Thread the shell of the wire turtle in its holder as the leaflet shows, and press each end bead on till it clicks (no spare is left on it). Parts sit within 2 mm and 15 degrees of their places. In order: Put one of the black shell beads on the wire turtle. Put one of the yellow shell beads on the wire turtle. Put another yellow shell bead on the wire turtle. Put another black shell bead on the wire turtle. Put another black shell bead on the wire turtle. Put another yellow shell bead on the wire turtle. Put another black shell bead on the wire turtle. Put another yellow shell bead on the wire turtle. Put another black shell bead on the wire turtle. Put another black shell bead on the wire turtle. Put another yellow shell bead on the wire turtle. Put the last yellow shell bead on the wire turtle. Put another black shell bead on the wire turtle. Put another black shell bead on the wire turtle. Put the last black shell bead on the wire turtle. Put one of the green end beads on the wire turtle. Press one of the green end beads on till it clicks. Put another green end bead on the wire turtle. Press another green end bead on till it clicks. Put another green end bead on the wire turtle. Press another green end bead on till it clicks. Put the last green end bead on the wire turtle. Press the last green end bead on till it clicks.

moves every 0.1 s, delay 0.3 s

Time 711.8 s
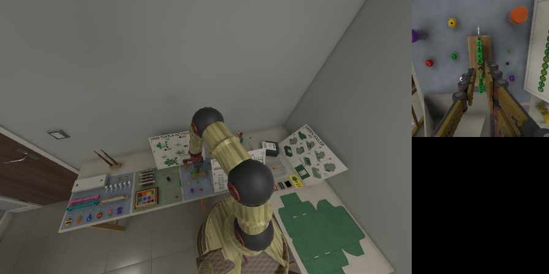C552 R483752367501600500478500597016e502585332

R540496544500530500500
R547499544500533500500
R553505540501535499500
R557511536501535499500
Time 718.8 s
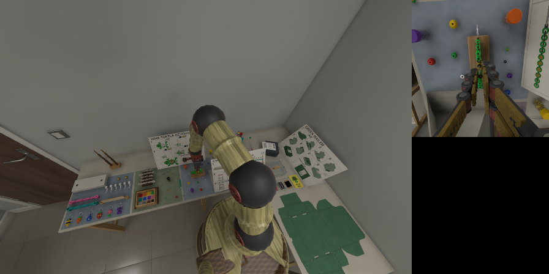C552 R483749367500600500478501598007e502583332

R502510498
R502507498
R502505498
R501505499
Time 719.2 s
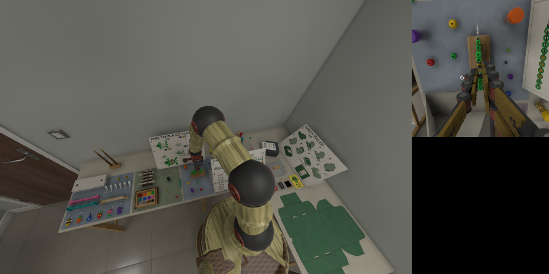C552 R483752367501600499478501598007e502584333

hold
hold
hold
hold
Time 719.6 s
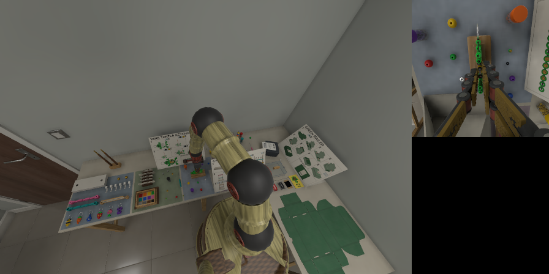C552 R483754367500600500478500598007e501587334

hold
hold
hold
hold
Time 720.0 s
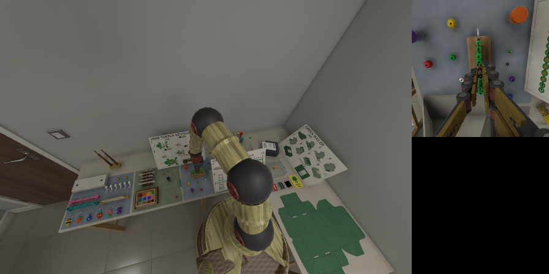C552 R483754367500600500478500598007e501587334

R502500499500500500509
hold
hold
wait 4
R501492499
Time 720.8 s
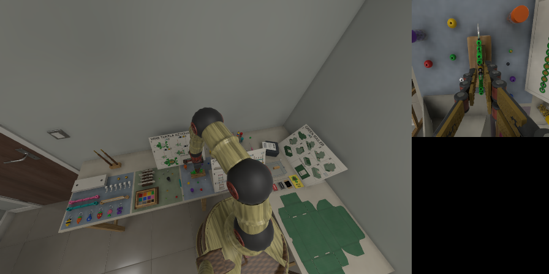C552 R483755367500600500478501598016e501587334

R501483499
R506478509500495500500
R513481523500487500500
R521487536500481500500
R524490545500478500500
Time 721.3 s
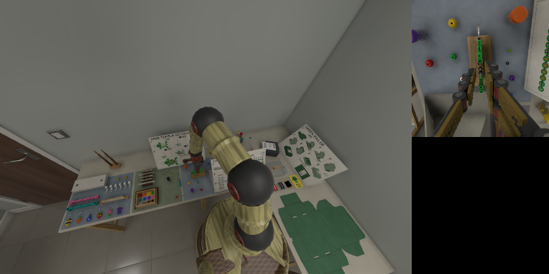C552 R483752367500600500478500598016e502585333

R527491551500475500500
R529492554500471500500
R530494556500470500500
R531495558501469499500
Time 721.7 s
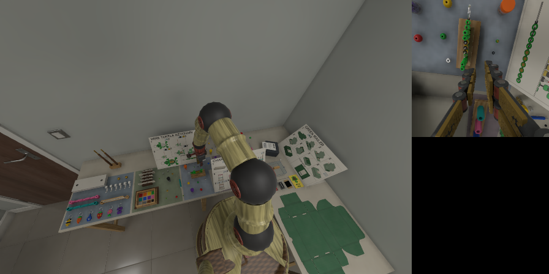C552 R490746380500600500456500590016e508583337

R531498558501469499500
R531500558501469500500
R531503557501470500500
R531505558502470500500
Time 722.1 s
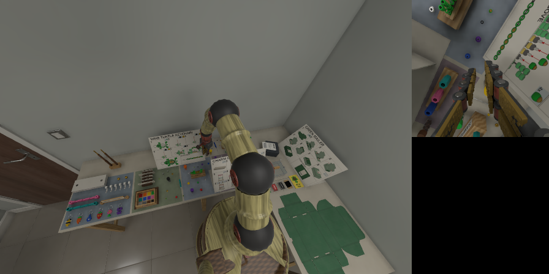C552 R501744402500600499424501565016e517588346

R530510557503470500500
R529515556504471500500
R526522550504473500500
R523527543504477499500
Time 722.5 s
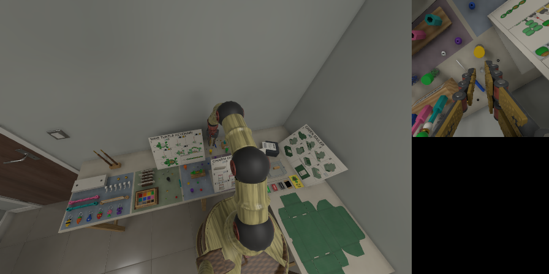C552 R513746426500600499404500527016e524599356

R517532532503482499500
R511534522503488499500
R506530511503493500500
R502522504
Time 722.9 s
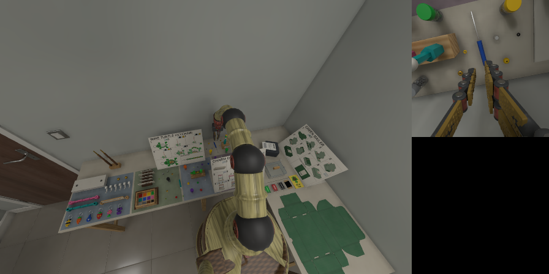C553 R524755447499600502400500490016e531617365

R499511500502499500500
hold
R499499499
hold
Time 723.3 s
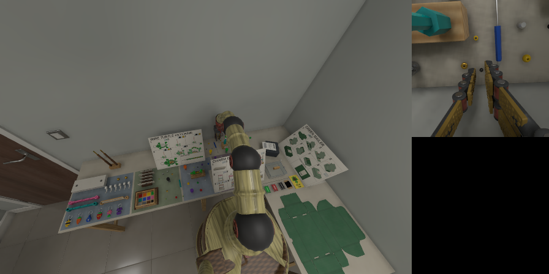C553 R528767453499600504402500478016e533631368

hold
hold
hold
R498497498
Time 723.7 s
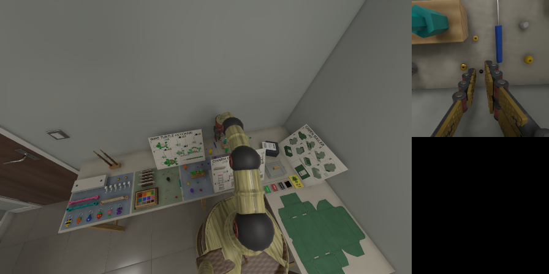C553 R528769454499600505403500478016e533633368

hold
R498497498
hold
hold
R500499499
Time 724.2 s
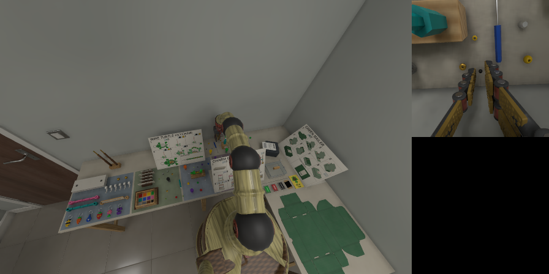C553 R527769454499600505403500478016e533633368

R500505498
R500512498
R500513498
R500508499
R500502499
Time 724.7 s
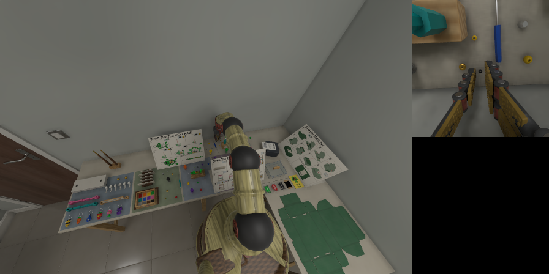C553 R527769454499600505403500478016e532633368

hold
R500500498500500500491
hold
hold
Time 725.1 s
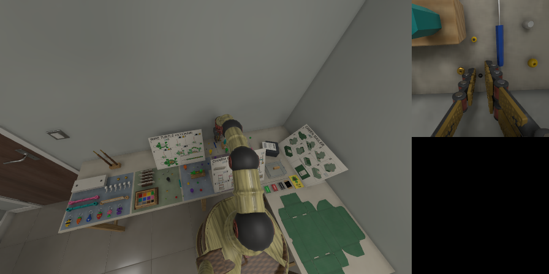C553 R527774454499600505403500478016e533637368

hold
hold
hold
R500499498
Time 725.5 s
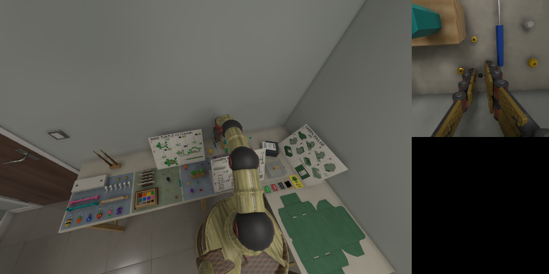C553 R527774454499600504402500478016e533638369

hold
R500499498500500499497
hold
hold
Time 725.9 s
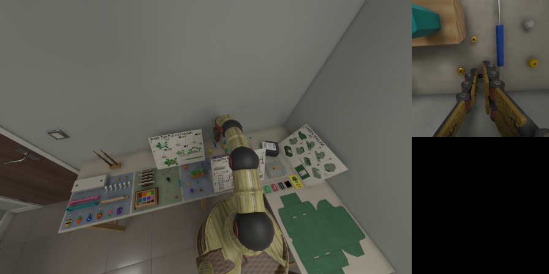C553 R527774454499600504402500478008e533638369

R499486497
R498473494500502500500
R494457489500505500500
R489451478499510500500
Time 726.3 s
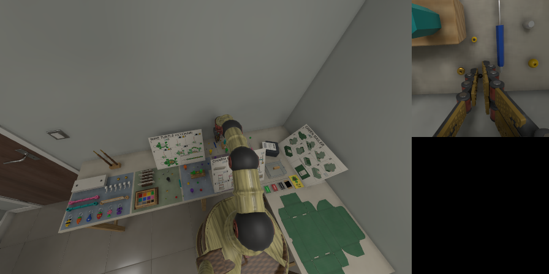C553 R527774454500600504403501478007e532638369

R483451465498517501500
R477457454497523501500
R473468445497527500500
R471477441496530499500
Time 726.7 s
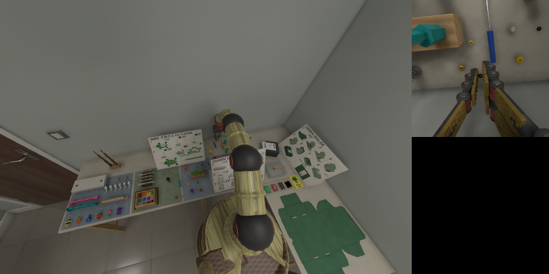C553 R525760449500600504401501485007e531622365

R470486437496532500500
R469491437498532500500
R470496436499532500500
R470498436499532501500
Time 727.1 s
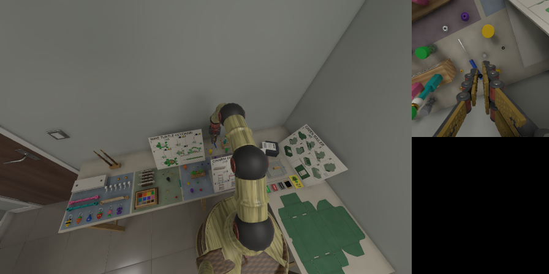C552 R515747430501600502402500520007e525600357

R470501436498532502500
R470503438498531503500
R473504441497530503500
R475504446497528504500
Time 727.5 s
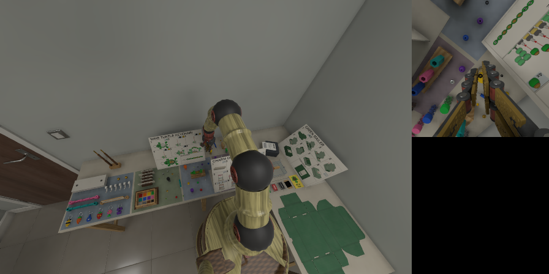C552 R503745405501600501421500561007e518589346

R478504453498524504500e487498484
R482504460498520503500e489499487
R487502470498515503500e492500491
R491499481498510502500e494500496
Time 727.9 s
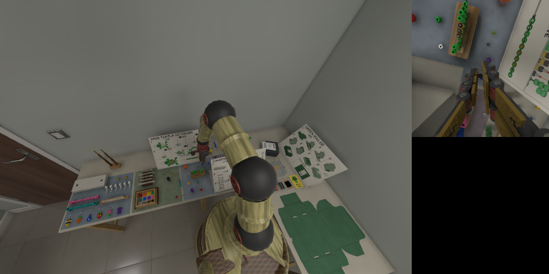C552 R492747381497600499453499588007e511583338

R496500490499505501500e497502500
R499499496499502501500e499502502
R501499499e500502503
Re500503502
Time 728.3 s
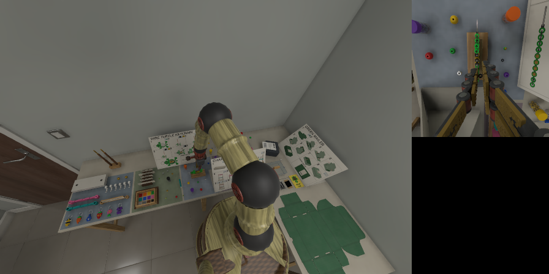C552 R486747369494600499473500596007e507581333

hold
R501501500
R501506500
R502512499
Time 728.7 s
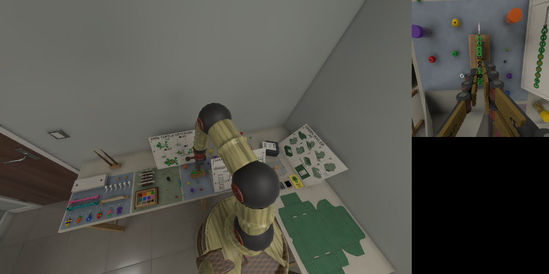C552 R485748368494600498475500597007e507582333

R503514498
R503512498
R502509499
R501505499
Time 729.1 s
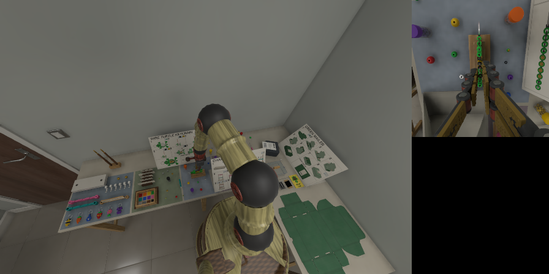C552 R485750368494600498475501597007e506584334

hold
hold
hold
hold
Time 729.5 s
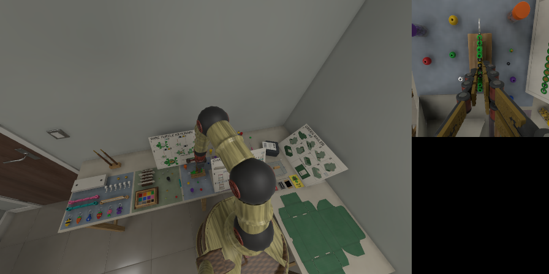C552 R486755367494600498475501597007e506588336

hold
R503499500
hold
hold
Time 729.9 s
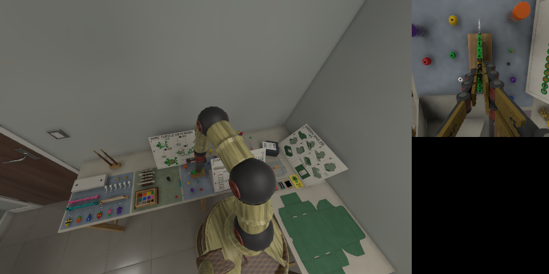C552 R486755367493600498475501597007e506588336

hold
hold
R502499500500500500509
hold
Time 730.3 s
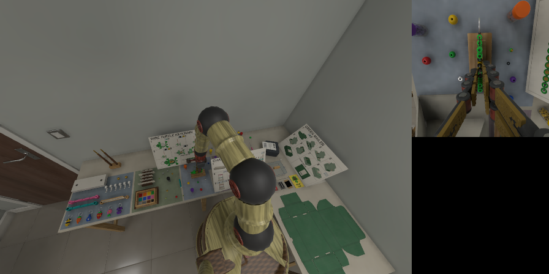C552 R486755368493600498475500597007e506588336

hold
hold
hold
hold
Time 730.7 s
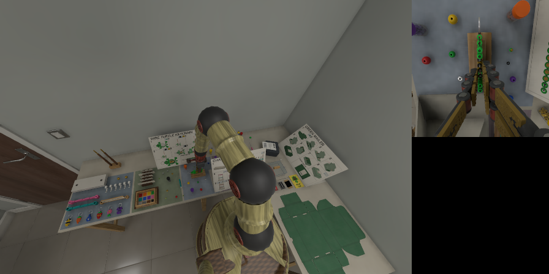C552 R486755368493600498475501597007e506588336

hold
R501490499
R500478499
R497476509500507499500
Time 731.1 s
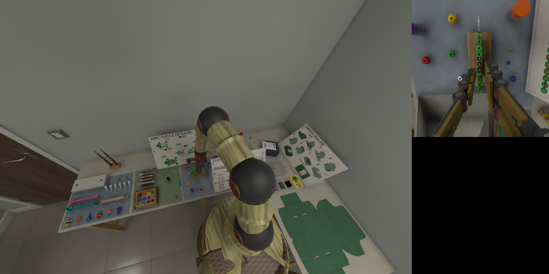C552 R486755368494600498475501597016e506588336

R494487521500517497500
R491508532500525496500
R490527535500527495500
R493538528500522496500
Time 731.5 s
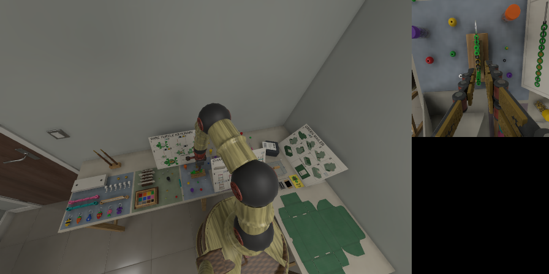C552 R485749370494600498481500598016e506583334

R495539520501516498500
R498531510501509499500
R500521504502505500500
R501510501
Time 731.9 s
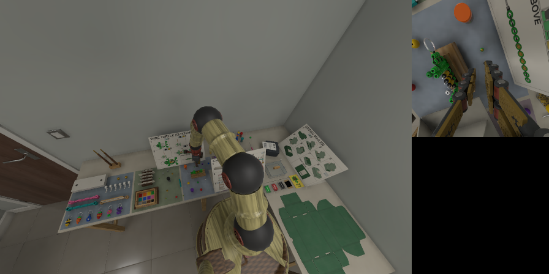C552 R482760382500600498514501599016e501593342

R502504499
R501500499500500500500
R501499500
hold
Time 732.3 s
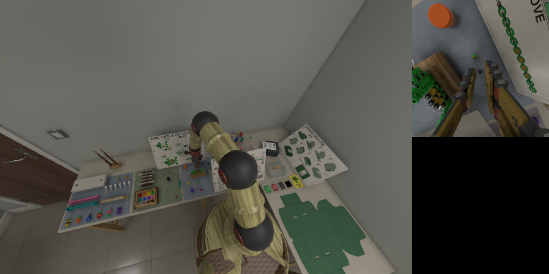C552 R481768384501600500521500598016e499602346

R501500500
R502506498
R502512498
R502512498
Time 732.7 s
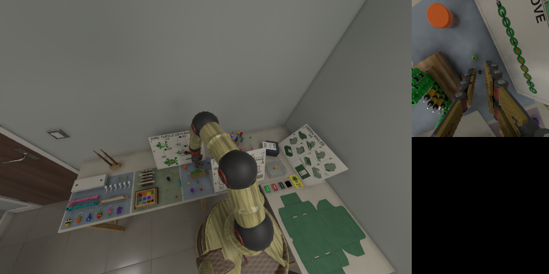C552 R481768385501600500521500598016e499603346

R501507499
hold
R501501499
R501501499500500500492
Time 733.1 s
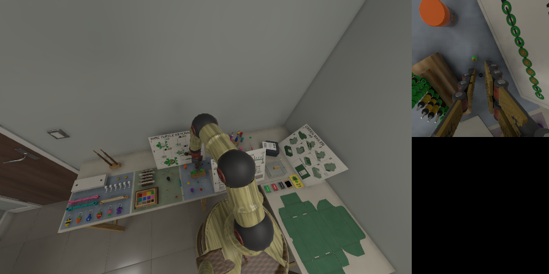C552 R481773384501600499521500598016e498607347

hold
hold
hold
R501501498500500500494
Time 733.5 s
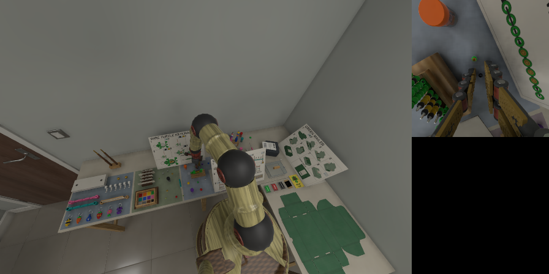C552 R481773385501600500521500598016e498607348

R501500498
hold
R501500498500500500497
hold
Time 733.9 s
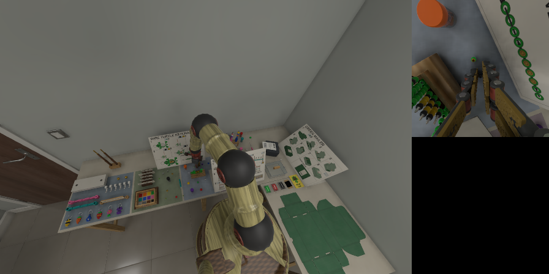C552 R481773384501600500521500598008e498607347

hold
R502490497499498500500
R502478495499497500500
R503464492500493501500
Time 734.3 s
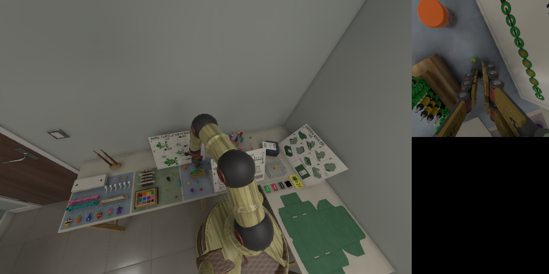C552 R481773384501600500521500598007e498607347

R505458485500489501500
R507456480500485502500
R508459477499482502500
R509468475499480502500
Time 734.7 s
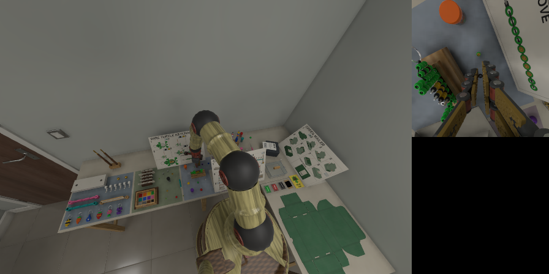C552 R482764381500600500514500599007e500600344

R508477475499480501500
R507489479499484501500
R505497486499489501500
R503501492499494500500
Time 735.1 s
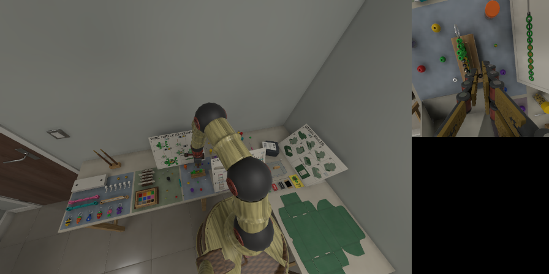C552 R484749373498600500489500599007e503585337

hold
hold
hold
R502503499
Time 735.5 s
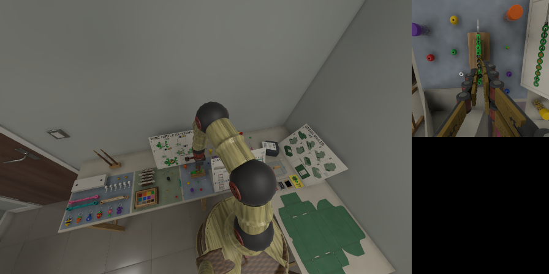C552 R485748368497600499475500597007e505581334

R501509499
R502513498
R501513498
R502511498
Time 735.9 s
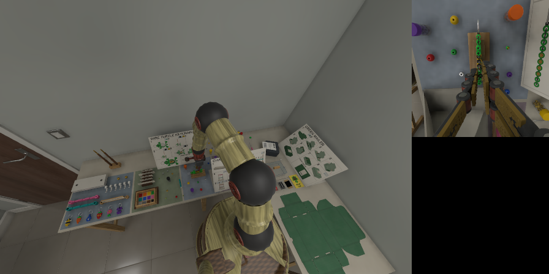C552 R486749368497600499475501597007e504582334

R502508498
hold
hold
hold
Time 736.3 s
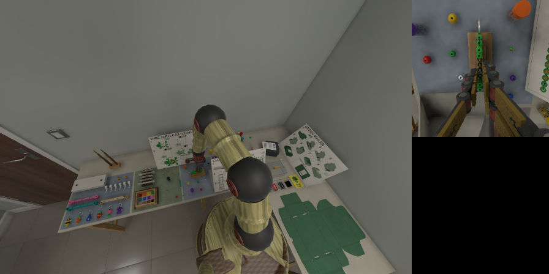C552 R486755367497600498475501597007e503586336

hold
R501499500500500501509
hold
hold
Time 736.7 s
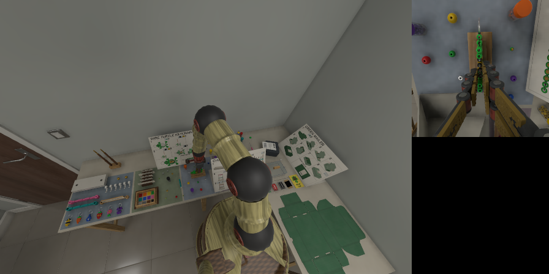C552 R486755367497600499476501597007e503587337

hold
hold
hold
R501493499
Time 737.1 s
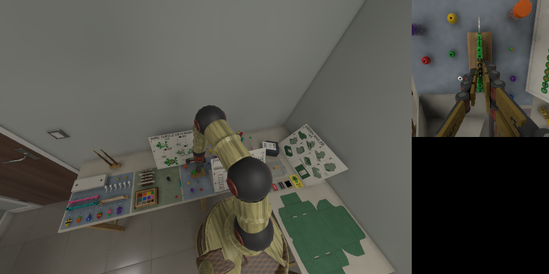C552 R486756367497600499476501597012e503587337

R501482499
R495474499
R480476497500500499500
R465484494500500498500
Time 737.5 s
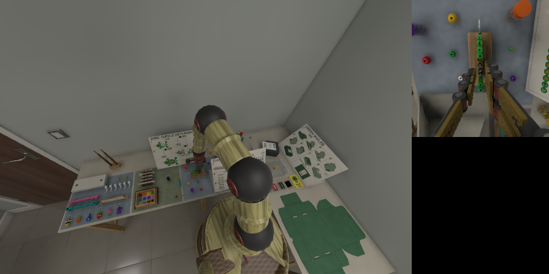C552 R486754367497600499476501597016e504587336

R453490494
R447492493500500498500
R441493493
R439495491500501499500
